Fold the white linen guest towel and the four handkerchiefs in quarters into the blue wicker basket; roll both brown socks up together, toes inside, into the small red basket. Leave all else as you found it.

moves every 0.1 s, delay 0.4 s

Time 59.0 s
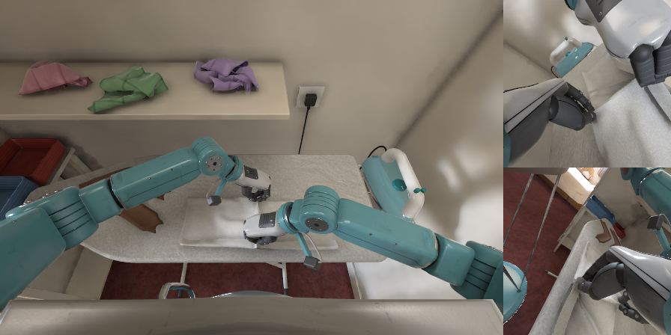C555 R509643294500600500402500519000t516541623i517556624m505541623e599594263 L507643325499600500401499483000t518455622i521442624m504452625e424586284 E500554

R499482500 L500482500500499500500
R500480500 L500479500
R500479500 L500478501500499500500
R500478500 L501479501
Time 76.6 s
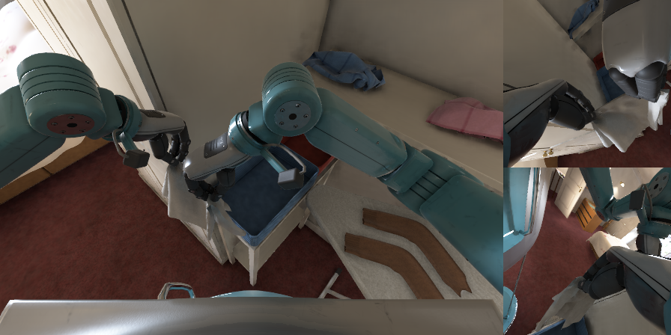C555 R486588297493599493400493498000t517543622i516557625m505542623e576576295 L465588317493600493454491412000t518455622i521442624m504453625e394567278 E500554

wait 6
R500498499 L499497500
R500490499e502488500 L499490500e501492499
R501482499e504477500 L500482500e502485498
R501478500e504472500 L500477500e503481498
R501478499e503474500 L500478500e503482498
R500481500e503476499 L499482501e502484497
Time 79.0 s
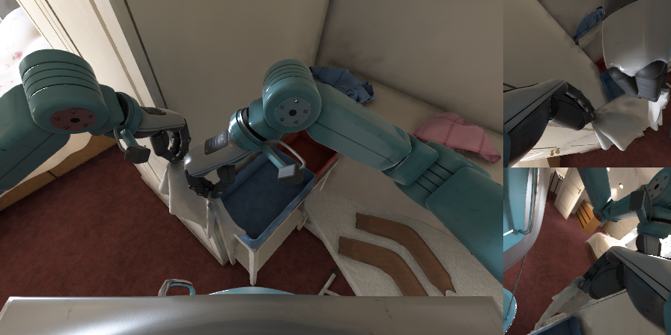C555 R486588298493599493400493498000t517543622i516557625m505542623e577573297 L465588319493600493454491412000t518455622i521442624m504453625e395570278 E500554

B464458448
B461456444
B459456443
B460457444
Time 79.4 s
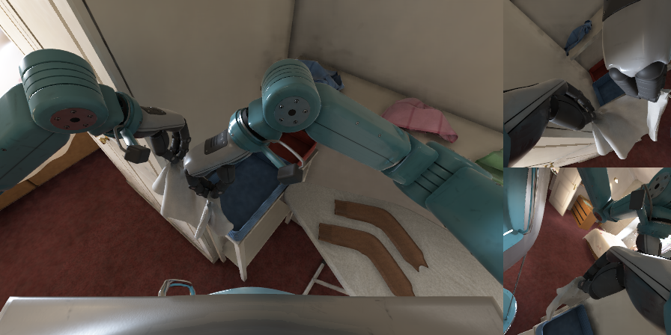C555 R486588298493599493400493498000t517543622i516557625m505542623e574573299 L465588319493600493454491412000t518455622i521442624m504453625e393570278 E500554

B464460448
B469465455
B475472464
B483480474
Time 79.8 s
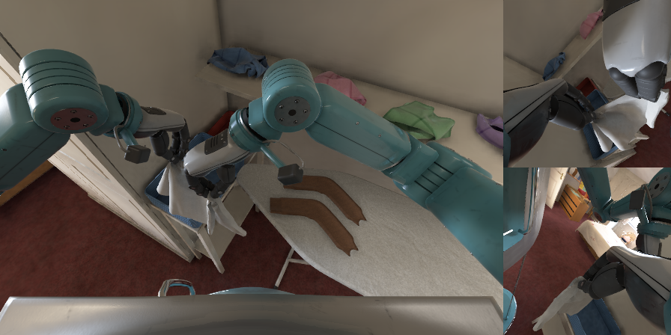C555 R486588298493599493400493498000t517543622i516557625m505542623e577573296 L465588319493599493454490412000t518455622i521442624m504453625e395570278 E500554

B491489486
B498494495
B502490493
B502478484
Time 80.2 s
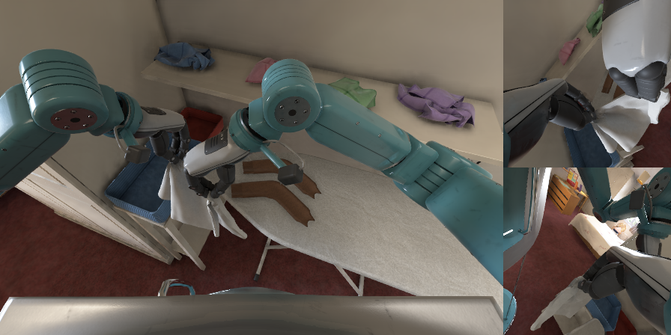C555 R486588299493599493400492498000t517543622i516557625m505542623e575573298 L465588319493599493454490412000t518455622i521442624m504453625e393570279 E500554

B501464475
B501453468
B501446463
B500441459
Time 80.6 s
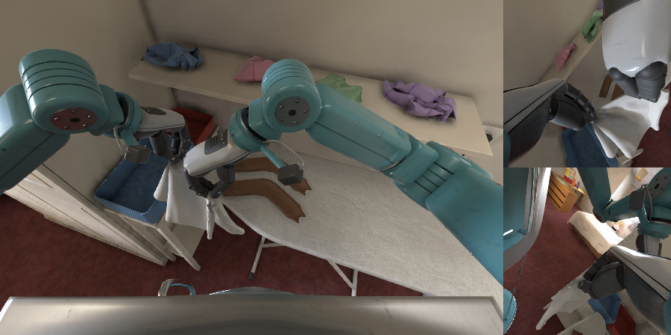C555 R487588298493600493400493498000t517543622i516557625m505542623e578573296 L465588319494600493454491412000t518455622i521442624m504453625e396570277 E500554

B500438457
B500438457
B501440458
B501445461
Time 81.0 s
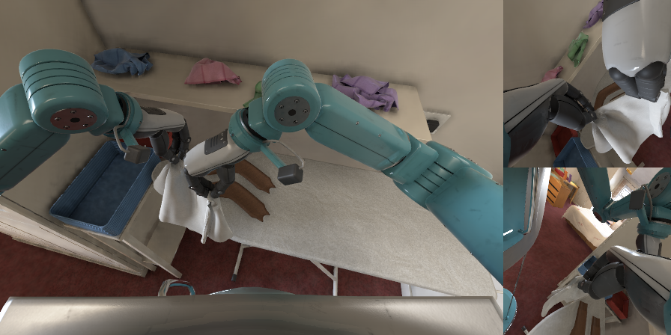C555 R486588298493599493400493498000t517543622i516557625m505542623e573573297 L465588319493600493454490412000t518455622i521442624m504453625e391570276 E500554

B501453467
B501463474
B501473481
B500484489
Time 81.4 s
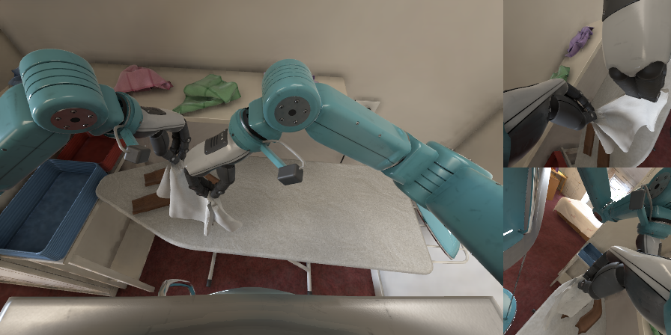C555 R486588298493599493400493498000t517543622i516557625m505542623e577573296 L465588319493599493454490412000t519455622i521442624m504453625e395570278 E500554

hold
hold
hold
hold
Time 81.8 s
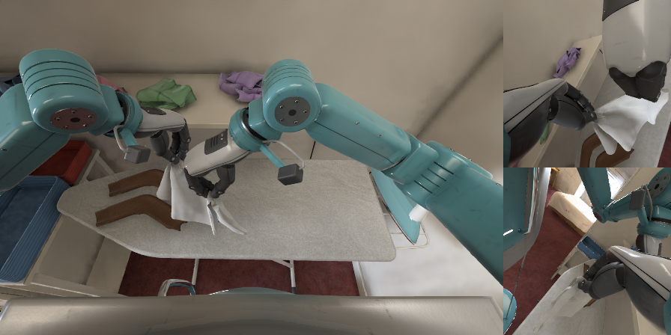C555 R486588298493599493400492498000t517543622i516557625m505542623e577573296 L465588319493599493454490412000t519455622i521442624m504453625e395570278 E500554

hold
hold
hold
hold
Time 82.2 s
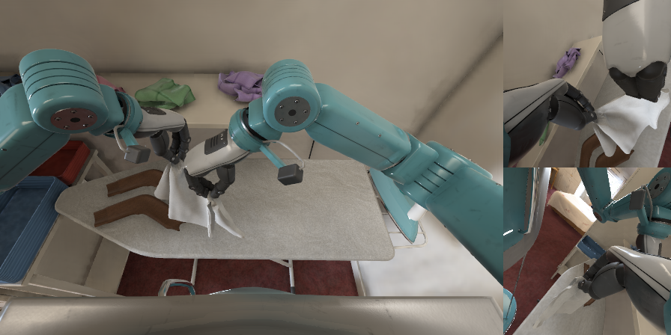C555 R486588298493600493400493498000t517543622i516557625m505542623e578573296 L465588319493600493454491412000t519455622i521442624m504453625e396570279 E500554

hold
hold
R500500500500500500500 L500500500
hold
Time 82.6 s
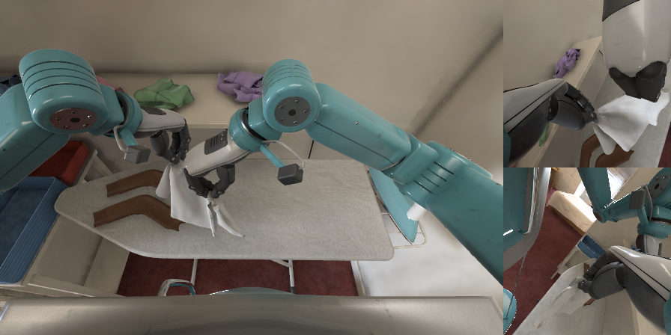C555 R486588298493599493400493498000t517543622i516557625m505542623e578573296 L465588319493600493454491412000t519455622i521442624m504453625e396570278 E500554

hold
hold
hold
hold
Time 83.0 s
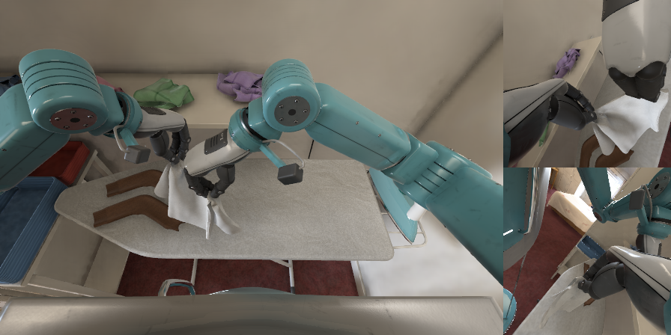C555 R486588299493599493400493497000t517543622i516557625m505542623e577573296 L465588319493600493454491412000t519455622i521442624m504453625e395570278 E500554

hold
hold
hold
hold
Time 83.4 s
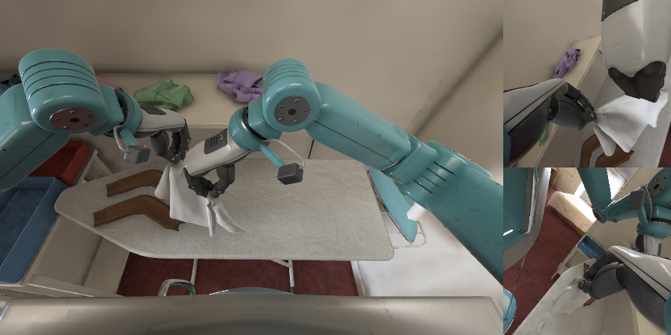C555 R486588299493599493400493497000t517543622i516557625m505542623e577573296 L465588319493600493454491412000t519455622i521442624m504453625e395570278 E500554

hold
R499501500 L500500501500502500500
R498500501500502499500 L501500503500504499500
R496500501501503499500 L501500505500507499500
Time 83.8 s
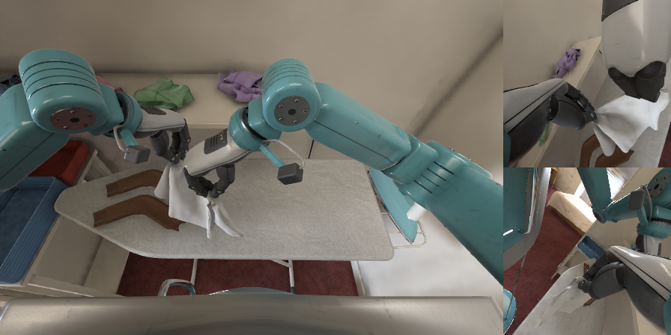C555 R486588299493599493400493497000t517543622i516557625m505542623e577573296 L465588319493600493454491412000t519455622i521442624m504453625e395570278 E500554

R494500501501503499500 L502500506501509499500
R492500502501503499500 L503499507501510499500
R492499503501504499500 L503499508501512498500
R492499503501505498500 L503499509501513498500
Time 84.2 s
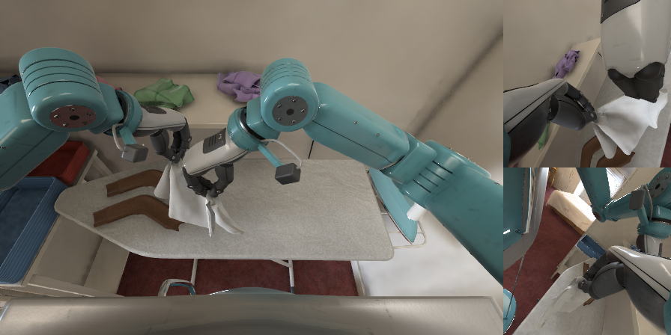C555 R485588299493600493400493499000t517543622i516557625m505542623e577573297 L465588320494600493450491414000t519455622i521442624m504453625e395570278 E500554

R491499503502505498500 L502500508501512498500
R491499503502504499500 L503499508501512498500
R491499503501504499500 L503499508501512499500
R492499504501504499500 L503499509501513499500
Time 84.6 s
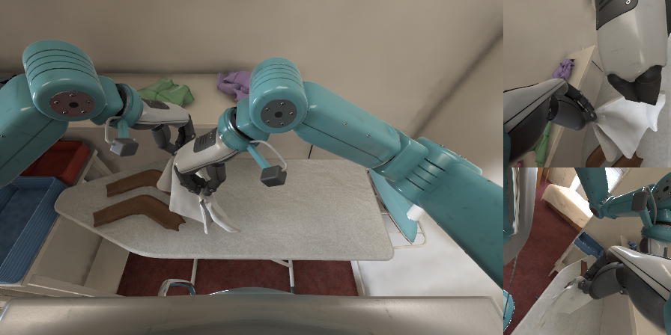C555 R482588300495600495400495504000t517543622i516557625m505541623e574572298 L466588323495600496436493423000t519455622i521442624m504453625e395569278 E500554

R492499503501504499500 L503500509501513498500
R491499503501505499500 L503499509501512498500
R491500503502504498500 L503499508501512498500
R492500502502504498500 L503499507500511498500
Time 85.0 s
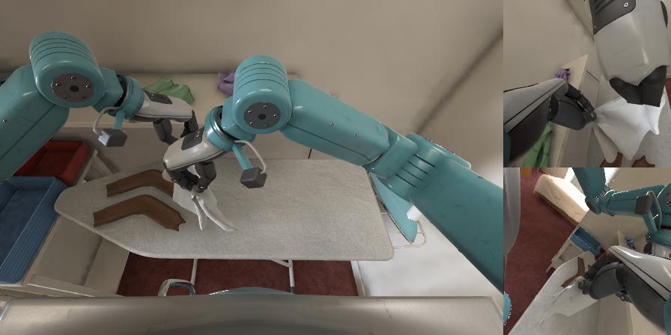C555 R478587301497600497401497511000t517543622i516557625m505540622e570570299 L468587327496600498423496436000t519455622i521442624m504453625e395569279 E500554

R494499502501503499500 L502500506500509499500
R495499502500502500500 L501500505501507499500
R497500501500502500500 L501499504501505500500
R498500500 L501499502500503500500
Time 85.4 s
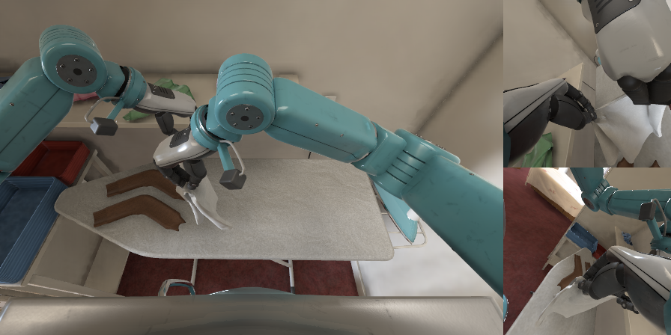C555 R475587303499600499401499516000t517543622i516557625m505540622e565569300 L469587330499600500414499450000t519455622i521442624m504454624e397569281 E500554

hold
hold
hold
R500501500 L499502500
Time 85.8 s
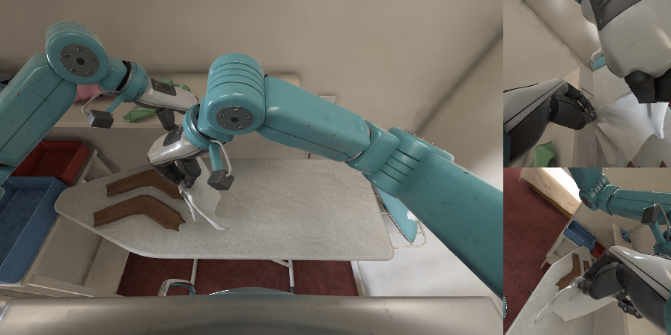C555 R473587303500600500402500520000t517543622i516557625m505540622e563568300 L470587333500600500408500460000t519455622i521442624m504454624e398568282 E500554

R500507500e499508500 L500508500e500508500
R500516500e499518500 L500516500e500517501
R500522500e499524500 L500522500e500523501
R500523500e499524500 L500523501e500523500
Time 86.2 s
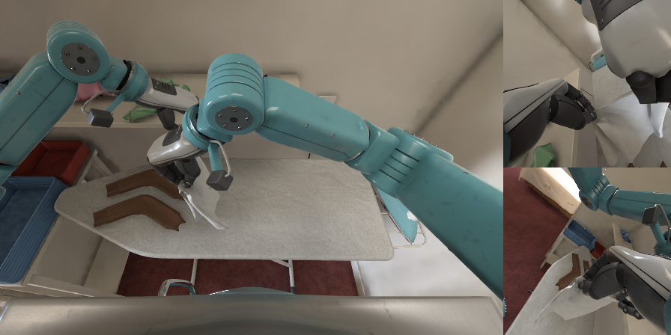C555 R473587303500600500402500520000t517543622i516557625m505540622e563568300 L470587333500600500408500461000t519455622i521442624m504454624e398568283 E500554

R500520500e499522501 L500520500e500521501
R500514499e498518502 L500513500e499517503
Re498510502 L500505500
hold
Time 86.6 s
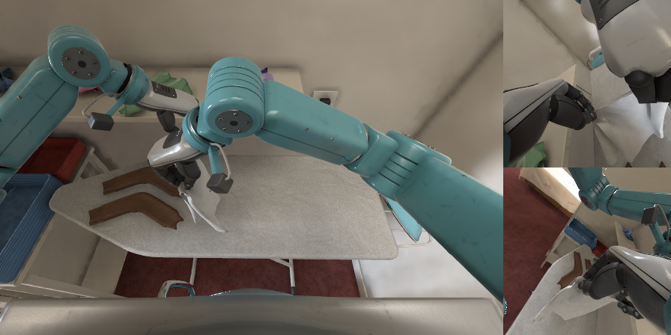C555 R473588303500600500402500520000t517543622i516557625m505540622e562568299 L470588332500600500408500461000t519455622i521442624m504454624e398568282 E500554

hold
hold
hold
hold
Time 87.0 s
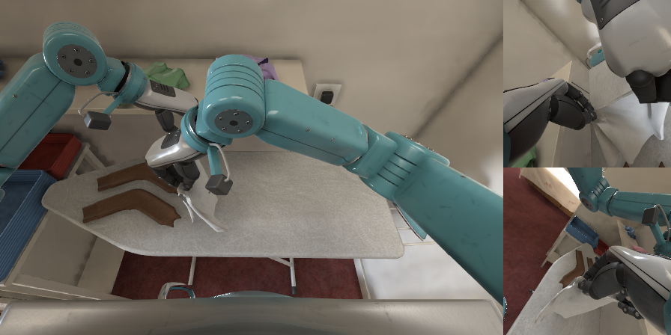C555 R473586302499600500402500520000t517543622i516557625m505540622e562570299 L470586331500600500408500461000t519455622i521442624m504454624e398569281 E500554

hold
hold
R503502501 L503502500
R506505502 L507505501500501500500
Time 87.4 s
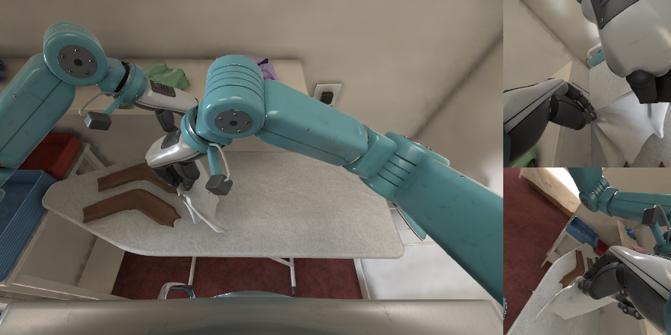C555 R473587302500600500402500520000t517543622i516557625m505540622e562570299 L470587331500600500408500461000t519455622i521442624m504454624e398569282 E500554

R510508502 L512508502500502500500
R513510502 L515510503500502500500
R515512503 L518512503500503500500
R517514503500500499500 L520513503500503500500
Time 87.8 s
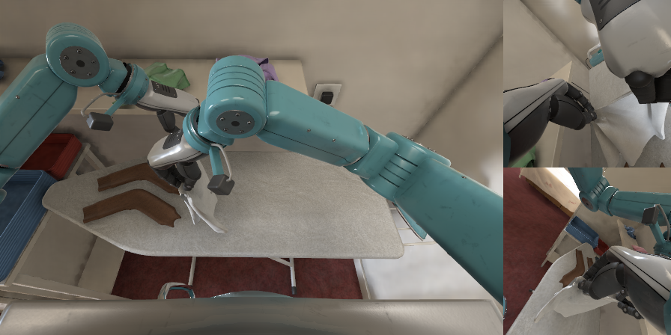C555 R474587302500600500402500520000t517543622i516557625m505540622e562570299 L471587331500600500408500461000t519455622i521442624m504454624e399569282 E500554

R518515503 L521515503500503500500
R517515502 L520515503501503500500
R517516501 L520516501
R517517500 L519516500500502499500
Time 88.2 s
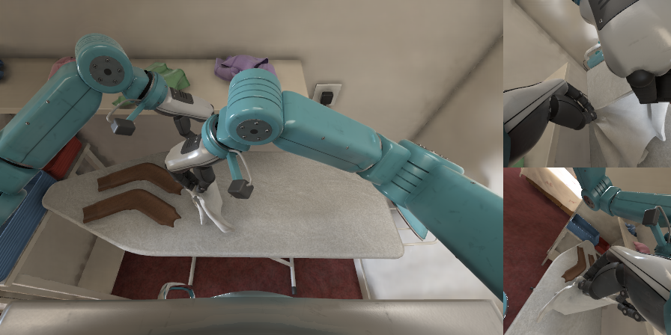C555 R478591303500600500402500520000t517543622i516557625m505540622e568573297 L476591332500600500407500464000t519455622i521442624m504454624e403571284 E500554

R517517500 L518517499
R516518499 L518518499500501500500
R516519499 L518519499
R516519500 L517519500
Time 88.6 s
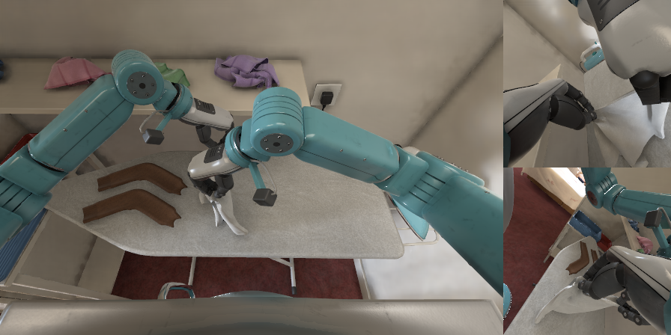C555 R487599304500600500402500520000t517543622i516557625m505540622e576576294 L486599333500600500405500468000t519455622i521442624m504454624e410575286 E500554

R516519499 L517519500501501500500
R516519499 L517519499
R516520500 L517520499
R516520500 L516520499
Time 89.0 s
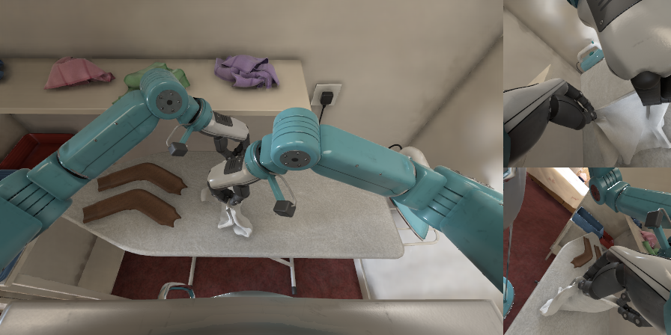C555 R494607304500600500402500520000t517543622i516557625m505540622e585579290 L494607333500600500405500469000t519455622i521442624m504455624e415578287 E500554

R516520500 L516520500500501500500
R516520499 L517519500
R516520499 L517519499
R516519499 L517519499
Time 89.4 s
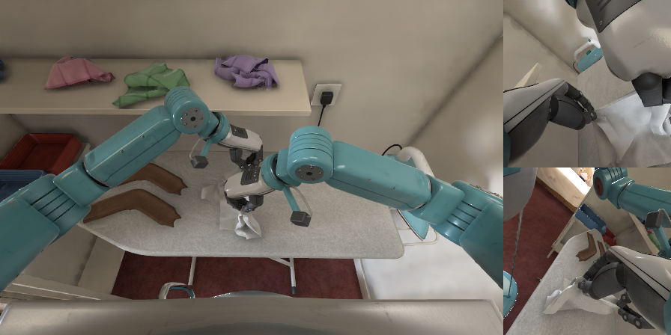C555 R501615304500600500402500520000t517543622i516557625m505540622e592582284 L502615333500600500405500470000t519455622i521442624m504455624e421582287 E500554

R516519500 L517519499
R517519500 L517519499500501499500
R517519499 L517519500
R517519499 L517519500
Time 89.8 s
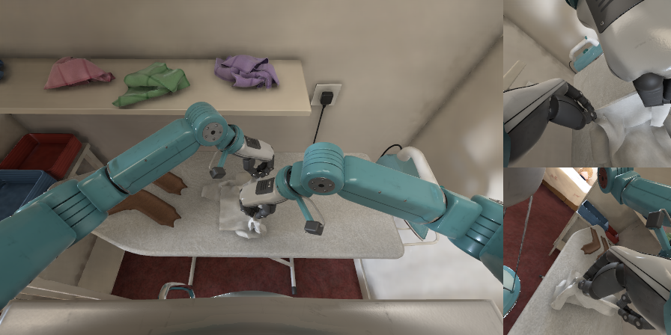C555 R508624303500600500402500520000t517543622i516557625m505540622e599584278 L509624332500600500404500471000t519455622i521442624m505455624e427585286 E500554

R518519499 L518518499
R518518500 L518518499
R517518500 L517518499
R517518500 L517519499
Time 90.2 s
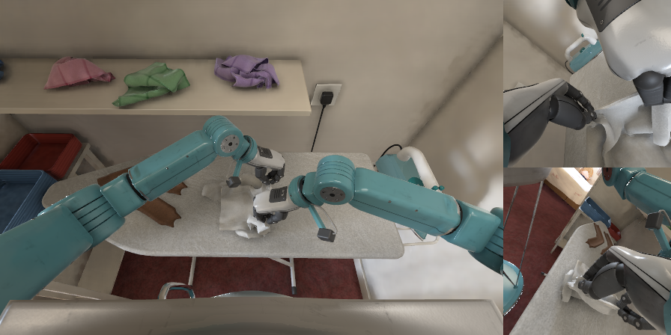C555 R516632303500600500402500520000t517543622i516557625m505540622e605584273 L516632332500600500404500472000t519455622i521442624m505455624e434587286 E500554

R518519500 L518519499
R518519499 L518518500
R516516499 L516516500
R514514499 L514514499e515496501
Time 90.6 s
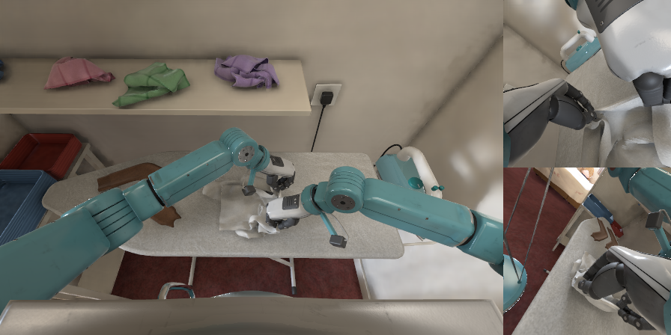C555 R523640303500600500402500520000t517543622i516557625m505540622e610583268 L524640332500600500404500472000t519455622i521442624m505455624e442589285 E500554

R511511500 L510510499e510494503
R507507500 L506507500e507496504
R504504500 L503504500
hold
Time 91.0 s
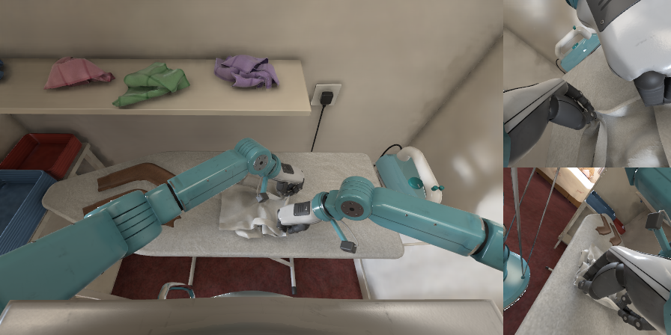C555 R530647303500600500402500520000t517543622i516557625m505540622e613582264 L531647332500600500404500472000t519455622i521442624m505455624e451589284 E500554

hold
hold
R500502500 L501502500
R501503500 L502503500e502497503
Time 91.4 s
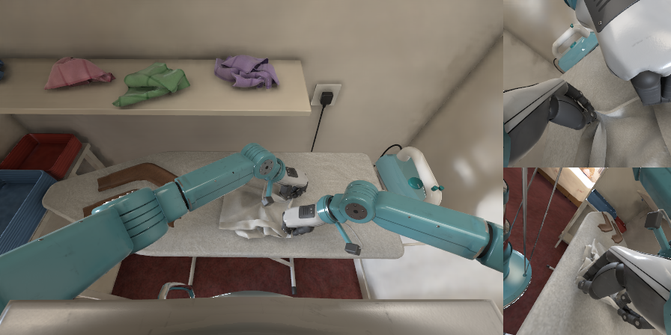C555 R533651302500600500402500520000t517543622i516557625m505540622e615582263 L534651331500600500404500472000t519455622i521442624m505455624e454588285 E500554

R501504499 L502504500e502496504
R501504500 L501504500e501497503
R501504500 L502504499e502497503
R502504500 L502503500e502497503
R502504500 L502504500e503497502
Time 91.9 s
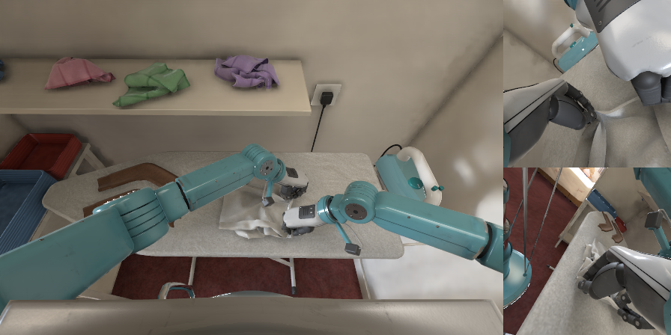C555 R534651303500600500402500520000t517543622i516557625m505540622e615582263 L534652332500600500404500472000t519455622i521442624m505455624e455587285 E500554

R501504500 L501504499e503498503
L501502499
hold
hold
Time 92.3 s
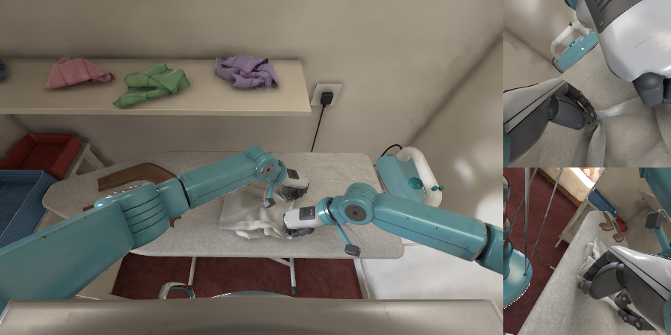C555 R534653302500600500402500520000t517543622i516557625m505540622e614583263 L535653332500600500404500472000t519455622i521442624m505455624e455586287 E500554

Rt502522489
R501500500t501516493i504485494m500503500 Lt499484492i499511496m500501498
Rt499499499i504498498m499519505 Lt497502499i500500499m500488501
R500500500t498483502i504510500m499523503 Lt496518502i500491501m500479502
Rt497479503i501513501m499522503 Lt495523503i501489502m500481502
Rt498480502i501513501m500514499 Lt497521502i501489502m500484501
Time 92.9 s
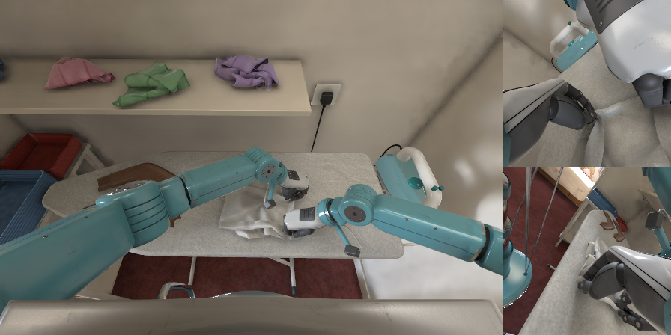C555 R534654302500600500402501520000t517543622i516557625m505540622e614583262 L535654331500600500404500472000t519455622i521442624m505455623e456585287 E500554

Rt499492501i500506501m500510501 Lt499510501i500495501
Rt500498500m500506500 Lt500503500i500499500
hold
Ri500499500m500501500
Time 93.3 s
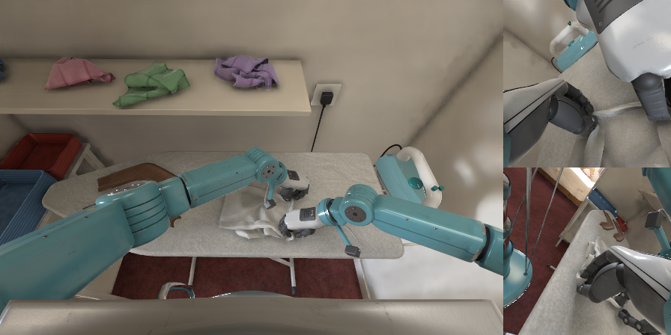C555 R534654302500600500402501520016t516531624i521564625m504560625e614583262 L535654331500600500404500472016t516467624i521435625m504438625e456585287 E500554

Rt500501500
hold
hold
hold
